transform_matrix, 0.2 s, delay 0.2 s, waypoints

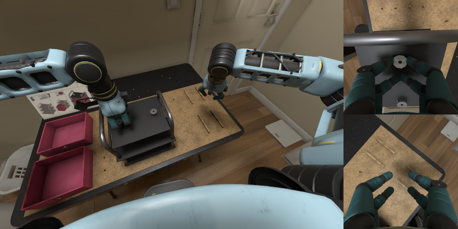R 471 -271 207, 32 -27 -91, -64 -77 0, 30, tips 18 -23 131, 19 23 131, -19 23 131, -19 -23 131. L 379 114 228, 0 0 -100, 99 13 0, 19, tips 19 16 130, 19 -19 131, -19 -4 126, -19 5 126. Base. Camera 125 -15 583, 56 -11 -82, -19 -98 0
right matrix: 0.693 -0.644 0.325 0.471 -0.584 -0.765 -0.271 -0.271 0.423 -0.001 -0.906 0.207; gripper: 0.030; thumb: 0.018 -0.023 0.131; index: 0.019 0.023 0.131; middle: -0.019 0.023 0.131; ring: -0.019 -0.023 0.131
left matrix: -0.129 0.992 0.000 0.379 0.992 0.129 -0.003 0.114 -0.003 0.000 -1.000 0.228; gripper: 0.019; thumb: 0.019 0.016 0.130; index: 0.019 -0.019 0.131; middle: -0.019 -0.004 0.126; ring: -0.019 0.005 0.126
base: 0.000 0.000 0.000

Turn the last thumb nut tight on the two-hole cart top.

right matrix: 0.691 -0.646 0.324 0.471 -0.585 -0.763 -0.274 -0.270 0.424 -0.001 -0.905 0.207
left matrix: 0.218 0.976 -0.002 0.372 0.976 -0.218 -0.002 0.114 -0.003 -0.001 -1.000 0.228; gripper: 0.004; thumb: 0.019 -0.012 0.113; index: 0.019 0.024 0.102; middle: -0.019 0.024 0.105; ring: -0.019 -0.023 0.106
